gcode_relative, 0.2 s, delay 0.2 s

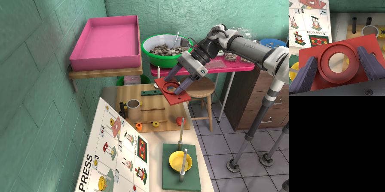R 710 -80 244, 74 8 -67, 12 -99 2, 70. Base. Camera 919 444 678, -14 -74 -65, -97 23 -5

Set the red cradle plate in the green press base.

G91 G1 X2.7 Y44.4 Z-1.4 A0.4 B0.3 C-8.0 S61.3
